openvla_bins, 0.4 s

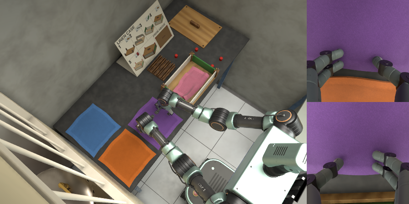R 68 54 1640, 1 37 93, -78 -57 24, 50, tips 0 -34 145, 12 33 146, -12 33 147. L -46 183 1590, 1 36 93, 79 57 -23, 50, tips 0 34 146, 12 -33 147, -12 -33 147. Base. Camera 2368, -2 -38 -93

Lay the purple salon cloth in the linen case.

128 130 133 128 128 128 101 128 128 128 128 128 128 128 128 128 129 130 133 128 128 128 102 128 128 128 128 128 128 128 128 128 128 128 128
